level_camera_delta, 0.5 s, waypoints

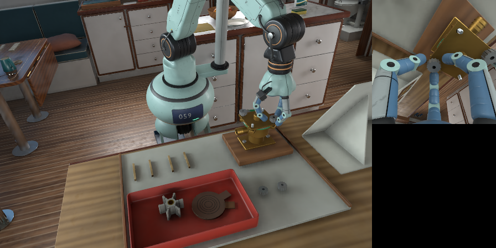R 222 456 669, 0 100 1, -31 0 95, 33, tips 0 -24 146, 21 12 146, -21 13 146. Base. Camera 593, -5 56 82, 100 8 0

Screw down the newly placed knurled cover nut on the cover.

R500499500500501500472t500509500i492496499m509494499
